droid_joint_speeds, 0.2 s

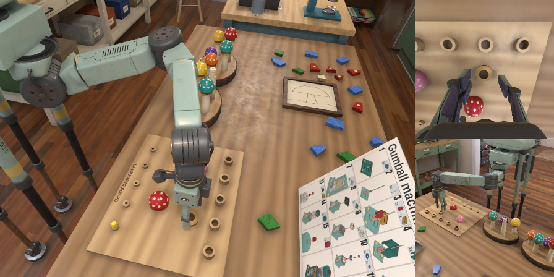R joints -24 105 91 99 76 87 109, 688 -228 58, 0 1 -100, -6 -100 -1, 56. Torso joints 590. Base. Camera 759 -581 689, -7 70 -71, 99 15 5

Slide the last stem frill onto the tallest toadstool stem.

[0.00, -0.01, 0.01, 0.01, 0.01, -0.01, 0.00, 0.53, 0.000, 0.000, 0.000, 0.00]
